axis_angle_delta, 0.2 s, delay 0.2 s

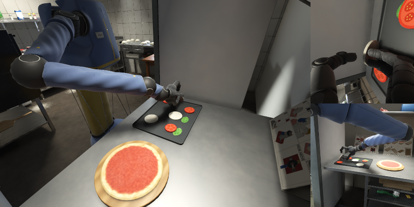R 791 -180 80, 16 90 -41, -7 -40 -91, 27, tips 0 -25 158, 15 23 160, -15 24 160. Base. Camera 946 -1018 516, -31 80 -52, 94 33 -4

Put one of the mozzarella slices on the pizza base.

position: 0.0 0.5 -2.4; rotation: -0.98 0.19 0.00 15.0; gripper: 1.7; thumb: 0.0 0.4 0.0; index: 0.0 -0.6 0.0; middle: 0.0 -0.6 0.0
base: 0.0 0.0 0.0
